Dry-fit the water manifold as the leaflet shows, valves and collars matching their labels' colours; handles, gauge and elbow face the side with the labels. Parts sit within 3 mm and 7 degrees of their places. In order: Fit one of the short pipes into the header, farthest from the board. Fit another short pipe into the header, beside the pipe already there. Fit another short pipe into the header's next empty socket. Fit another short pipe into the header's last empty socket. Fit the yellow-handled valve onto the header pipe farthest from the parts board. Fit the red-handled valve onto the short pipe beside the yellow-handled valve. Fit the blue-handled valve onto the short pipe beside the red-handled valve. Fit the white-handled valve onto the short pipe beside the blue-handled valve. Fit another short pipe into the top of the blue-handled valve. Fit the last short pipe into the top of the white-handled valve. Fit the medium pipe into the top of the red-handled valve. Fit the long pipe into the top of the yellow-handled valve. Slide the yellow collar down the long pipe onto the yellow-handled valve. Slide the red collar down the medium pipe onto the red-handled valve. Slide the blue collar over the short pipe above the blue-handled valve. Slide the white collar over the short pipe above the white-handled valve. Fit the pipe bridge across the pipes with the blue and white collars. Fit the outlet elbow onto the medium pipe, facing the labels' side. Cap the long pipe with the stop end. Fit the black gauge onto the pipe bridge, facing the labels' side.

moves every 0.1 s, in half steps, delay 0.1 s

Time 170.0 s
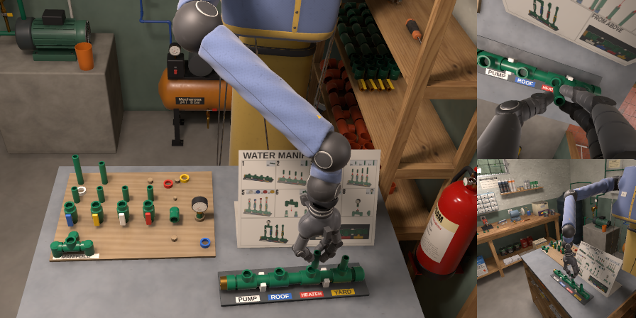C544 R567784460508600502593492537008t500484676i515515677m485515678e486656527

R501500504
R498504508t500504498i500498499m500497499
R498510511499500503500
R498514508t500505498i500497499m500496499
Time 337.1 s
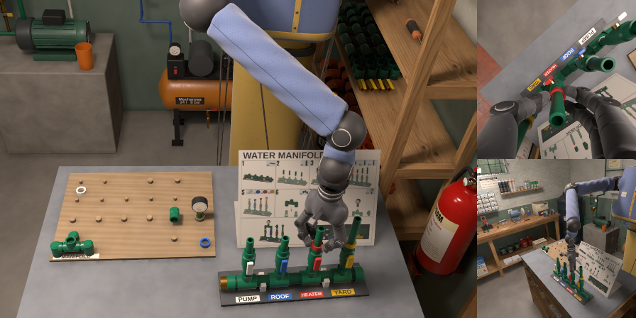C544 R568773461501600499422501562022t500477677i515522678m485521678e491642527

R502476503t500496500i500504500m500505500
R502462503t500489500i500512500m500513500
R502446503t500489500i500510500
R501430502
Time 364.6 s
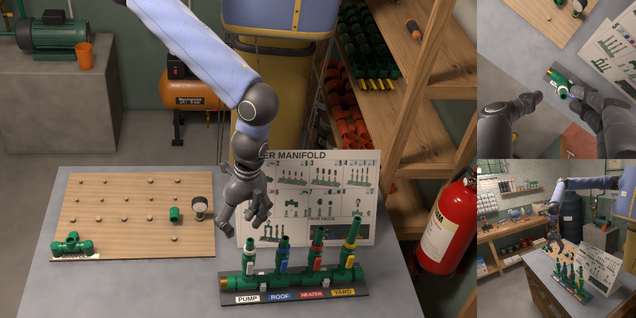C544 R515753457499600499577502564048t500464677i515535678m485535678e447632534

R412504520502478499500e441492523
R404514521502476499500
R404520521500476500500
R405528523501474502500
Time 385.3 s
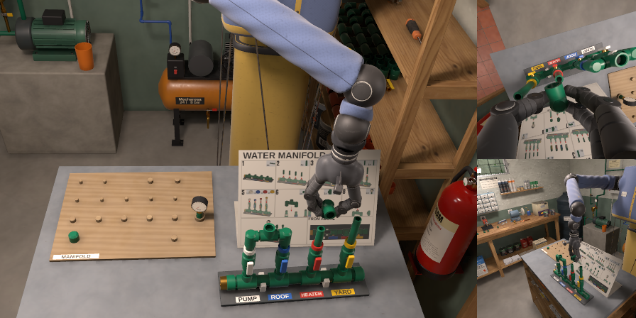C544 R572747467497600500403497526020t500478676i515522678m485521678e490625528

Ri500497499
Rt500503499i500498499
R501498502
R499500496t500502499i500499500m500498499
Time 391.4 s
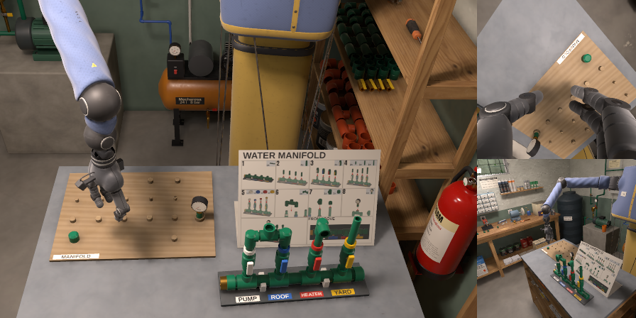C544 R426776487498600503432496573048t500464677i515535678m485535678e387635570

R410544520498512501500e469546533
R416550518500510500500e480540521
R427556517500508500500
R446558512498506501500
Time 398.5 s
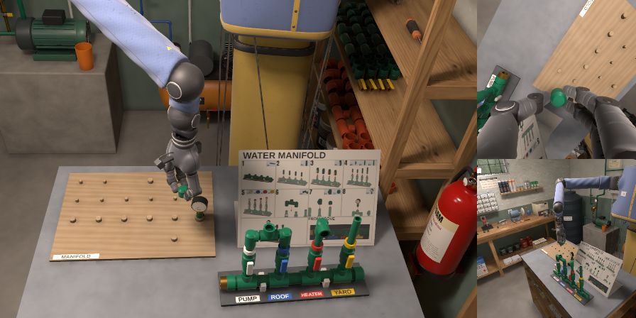C544 R480765496497600502442497581020t500479676i515521678m485521678e403635556

R608468488
R606472486e583478451
R605472485e593462452
R604470483500498500500e589474457
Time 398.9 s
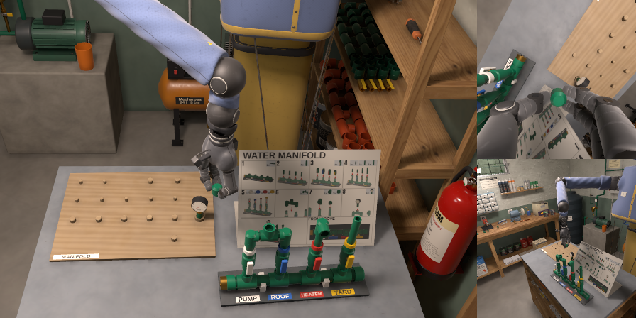C544 R504759493497600503441496581020t500479676i515521678m485521678e420631546

R606470482e583492461
R604470479e586496464
R604472476e590496466
R605472473e598478470
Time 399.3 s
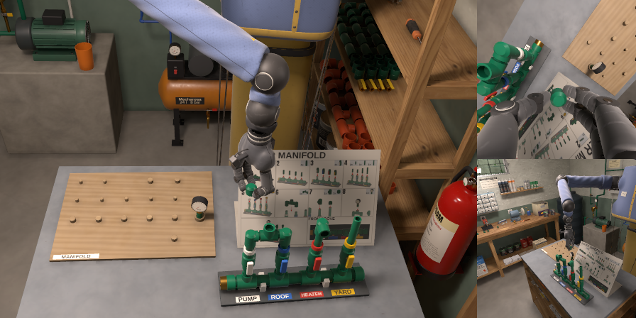C544 R526753488497600503441496580020t500479676i515521678m485521678e439626537

R604472471e610464474
R601470471e604476479
R603470470e600494481
R599474468
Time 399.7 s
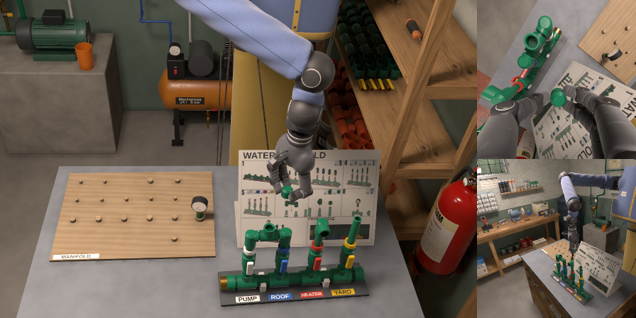C544 R549747481497600503441496580020t500479676i515521678m485521678e462620532

R599474465
R602474465
R602476465
R600478466
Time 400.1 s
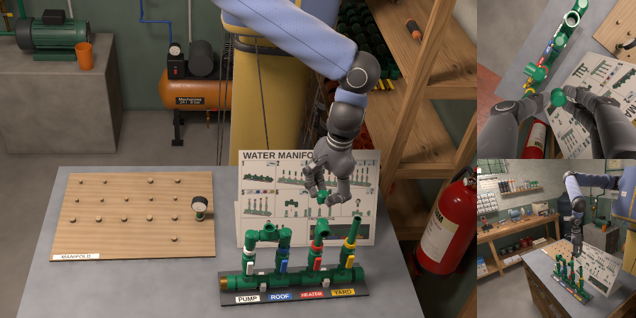C544 R571742473497600503441496580020t500479676i515521678m485521678e485620529

R593482469
R580490473
R557502481
R535508488
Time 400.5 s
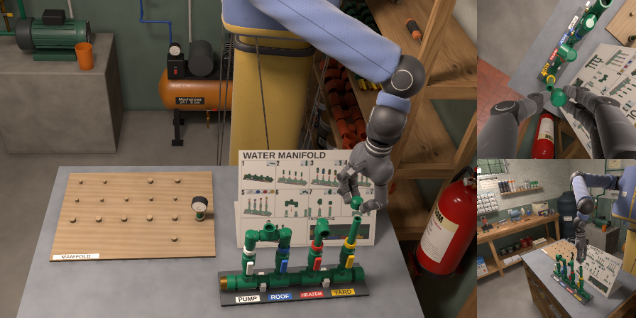C544 R590739466497600503441496580020t500479676i515521678m485521678e508622530

R516504494
hold
R498498504
hold
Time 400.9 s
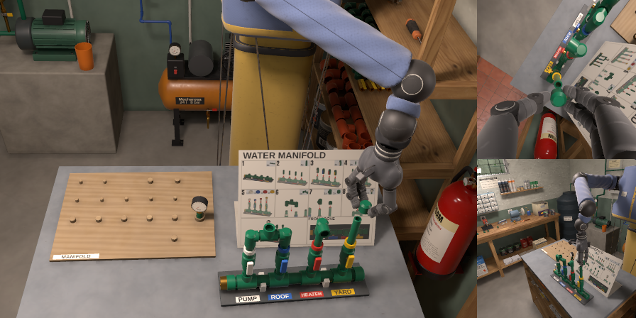C544 R593741465497600503441496580020t500479676i515521678m485521678e514624531

hold
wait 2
R501500504
hold
hold
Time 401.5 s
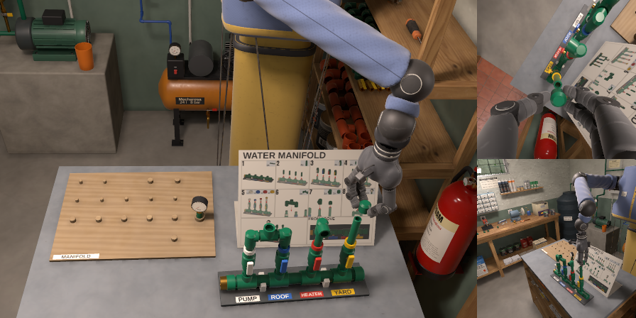C544 R593741465497600503441496580020t500479676i515521678m485521678e513624530

hold
R494502499501500502500
R487508494
R487514494501500502500
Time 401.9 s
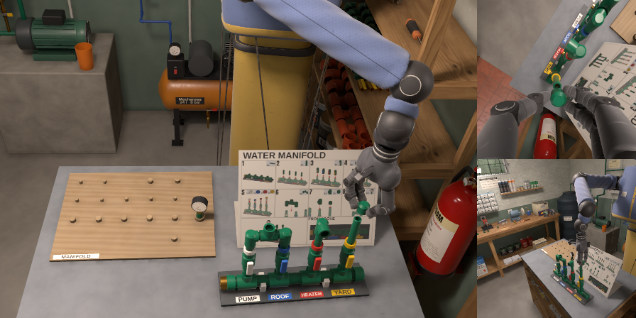C544 R592742465497600503441496580020t500479676i515521678m485521678e514624530

R489516495
R497514499
R501512502
R501512502
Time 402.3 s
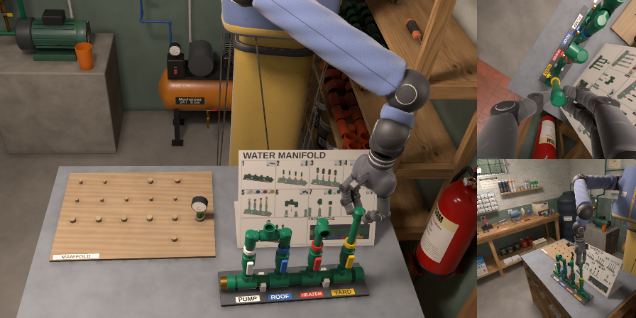C544 R590746464496600504441495580020t500479676i515521678m485521678e514627530

R499514503
R501514504
R501516504
R501516502
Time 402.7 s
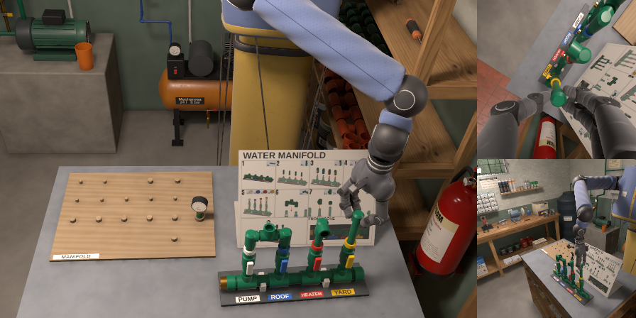C544 R590749464496600504441495580020t500479676i515521678m485521678e514629530

R501512502
hold
R501500504
hold
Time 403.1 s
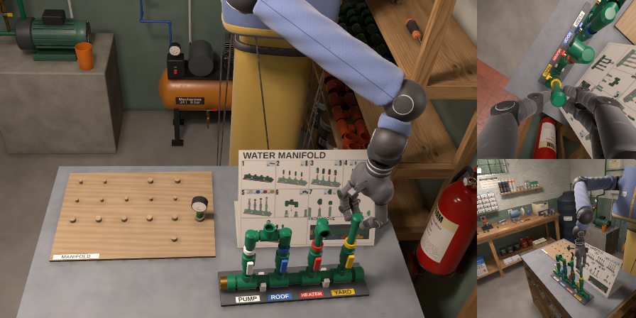C544 R590751463496600504441495580019t500479676i515521678m485521678e515631530

hold
Rt500504499i500496498m500497499
R501498502t500501500i500498500m500499500
R501496502t500499500i500501500m500501500
R499494503t500498500i500502500m500502500
R501488504t500497500i500504500m500504500
R499476503t500496500i500505500m500505500
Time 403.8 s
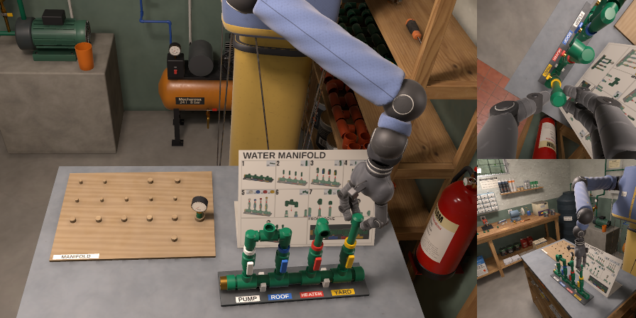C544 R590751463496600504441495580022t500477676i515522678m485523678e514631530

R499458503t500488500i500512500m500512500
R497442502501498502500t500480500i500519500m500519500
R483434499501496502500t500479500i500520500m500519500e500458507
R468434495500496500500e488444508
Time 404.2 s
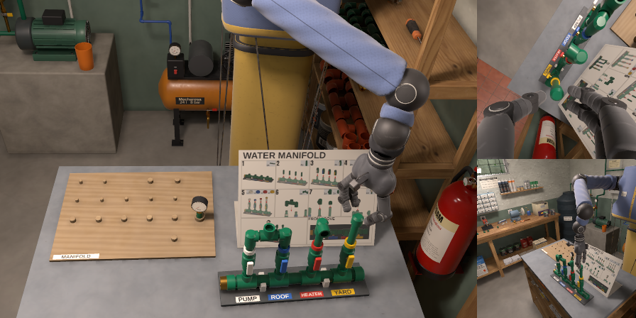C544 R590743463496600504440495580045t500466676i515533678m485534678e514625530

R444442492500492500500e470440508
R422452487500488500500e453450505
R407464483502486499500
R397476483502484499500
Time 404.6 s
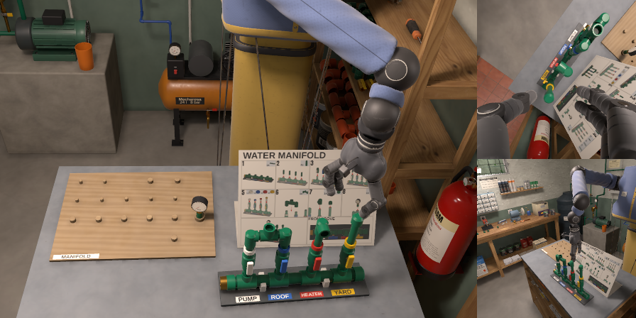C544 R578731461496600503435495576072t500452676i515546678m485546678e505611532

R394486482500480500500
R393492485500480500500
R395494491500482500500e422500502
R398494499500484500500
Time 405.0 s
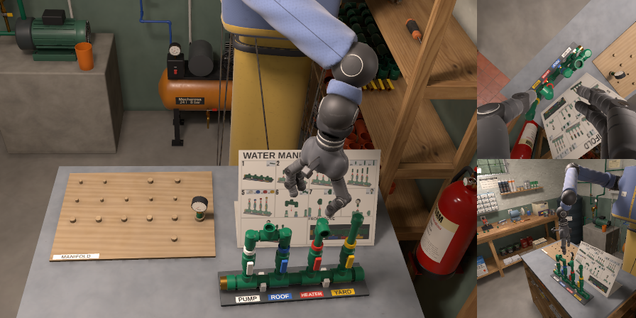C544 R555728456496600503425495566072t500452676i515546678m485546678e487605533

R405496509500484500500
R410496517500484500500
R417496527500484500500
R421494536500486500500
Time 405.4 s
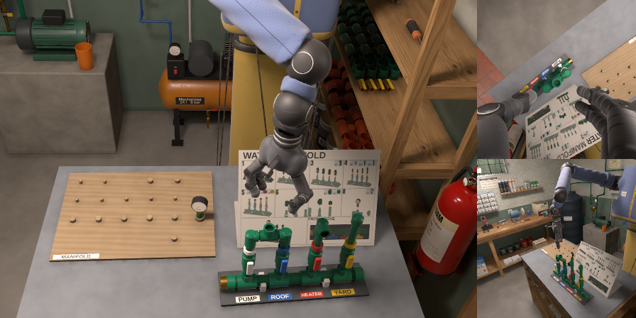C544 R533727457496600502417496556072t500452676i515546678m485546678e468603535

R422494550500484500500
R421494562500482500500
R425496575501482502500e416478537
R433494583501484502500e421476541
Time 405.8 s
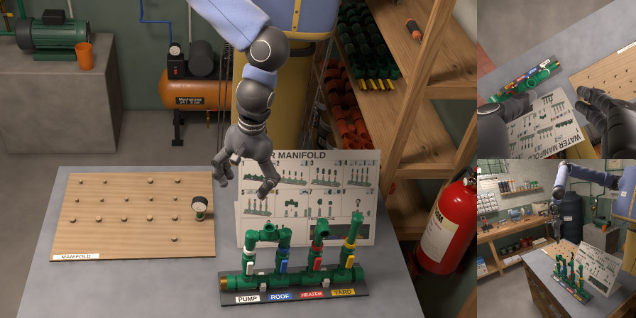C544 R514727467497600500411497545072t500452676i515546678m485546678e447598542

R446496589502484499500e424482541
R454496593502482499500
R460500592503482501500
R466506586503484501500
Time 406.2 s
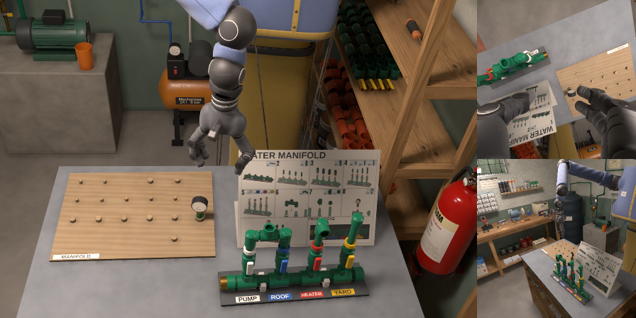C544 R500726486497600500406497533072t500452676i515546678m485546678e429592552

R473522578503486501500e442522525
R476538572502486499500e447536518
R478552561502486499500
R483560550500486500500
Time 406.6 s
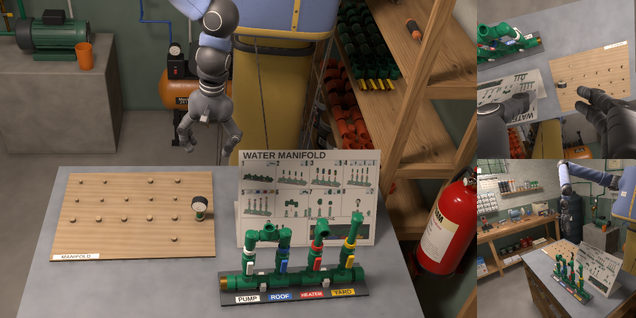C544 R493731503497600500402497521072t500452676i515546678m485546678e416594559

R487572542501486502500e469562494
R488584539503484501500e463588491
R490594531502482499500
R491600526499482498500
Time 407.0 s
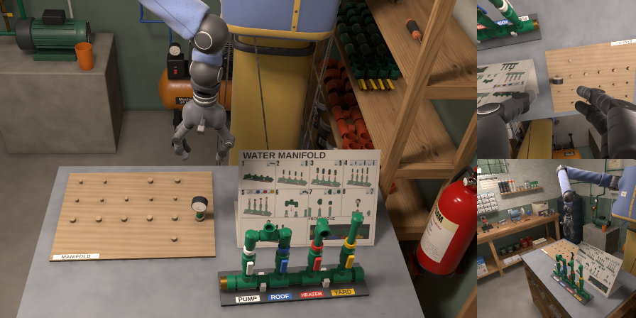C544 R489748513497600500401497510072t500452676i515546678m485546678e409607558

R495604521497482499500
R498604516498484501500e505568479
R499600510500488500500e508564480
R500590507499492498500
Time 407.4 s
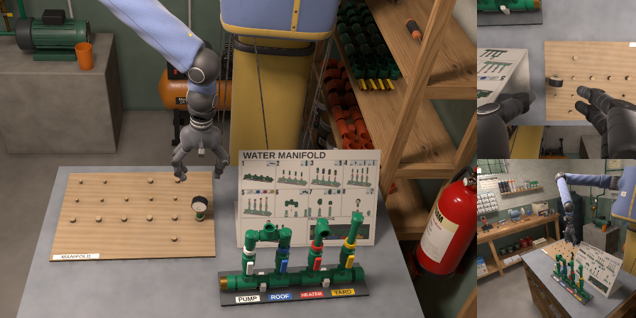C544 R487771517497600500400497496072t500452676i515546678m485546678e409623554

R501566504e491566497
R501544504e482566505
R501522502e489546505
hold
